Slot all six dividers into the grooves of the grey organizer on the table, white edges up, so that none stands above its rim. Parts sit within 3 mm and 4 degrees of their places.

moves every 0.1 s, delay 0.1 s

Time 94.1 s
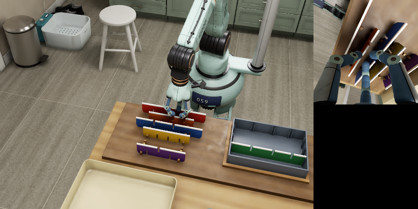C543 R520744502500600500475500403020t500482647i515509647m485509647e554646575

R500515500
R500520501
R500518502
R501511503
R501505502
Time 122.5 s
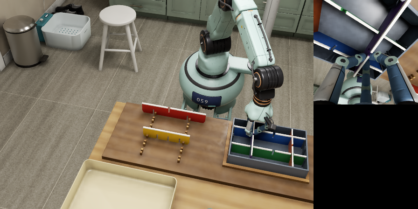C543 R589747481501600501403500525006t500492646i511507647m490507647e569653560

R500506500
R500505500
hold
hold
hold
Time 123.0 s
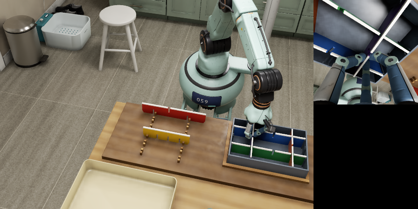C543 R589749481501600501403500525006t500492646i511507647m490507647e569653559

hold
hold
R500501500t500501499i500499500m500499500
Rt500501500i500499500m500499500
R499501501t500499500i502501500m498501500
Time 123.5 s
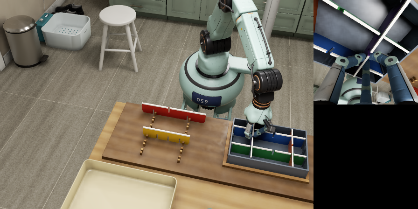C543 R589750481501600501403500525007t500491647i511507647m489507647e569653559

R498500501t500497500i503502500m496502500
R498498501t500493499i505503499m494503500
R499494500t500492499i504502500m493503500
R499485500i501500500m493502500
R498477501500499500500t500498500m498500500
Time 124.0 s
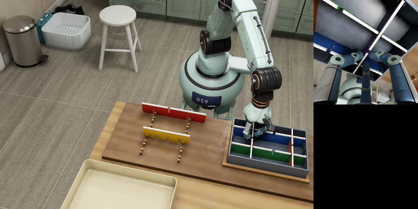C543 R588748481501600501403500525020t500483646i515510646m485510646e569653559

R491477505500494500500m501499500
R482481509499488501500
R468489516499479501500m502499500
R456496522500472500500
R447499525500467500500
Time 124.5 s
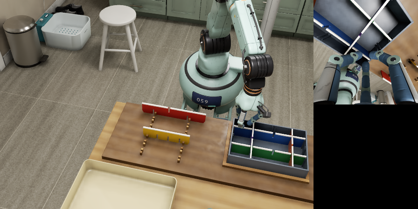C543 R577738486500600500400500501019t500483646i515509647m485509646e565649567

R444500526500464501500
R444500527501464501500
R443501528501463501500
R443501528501463501500
R443501527501463501500
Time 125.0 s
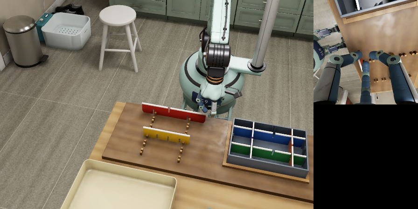C543 R547738500501600500420500439019t500483646i515509647m485509646e560644580

R445504526501464501500
R448507525501466501500
R457510520501473501500
R468511515501480501500
R481509508500487501500
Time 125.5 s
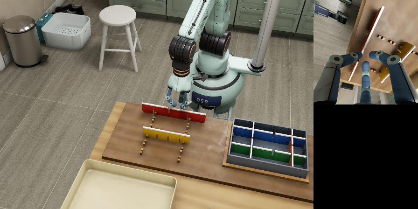C543 R520742512501600500467500406019t500483646i515509647m485509646e558643583

R492505503500494501500
hold
R500500500
R500500500
hold
Rt500495500i505502500m496502500
R500504500
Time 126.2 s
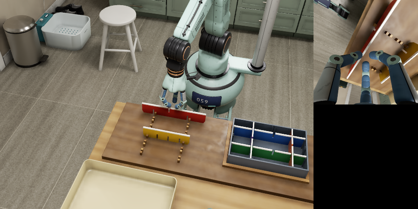C543 R517743514500600500475500403019t500483646i515509647m485509646e557643582

R499508500m496502500
R498516500
R499521501
R500519502
R501512503
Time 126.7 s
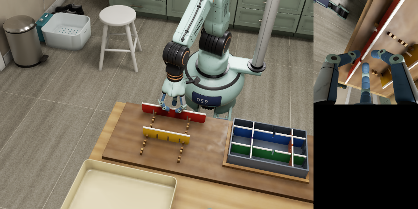C543 R516750514500600500475500403028t500478646i519511647m481511646e555644580

hold
R500501501
hold
hold
Rt500509500i492496500m507496501
Rt500511501
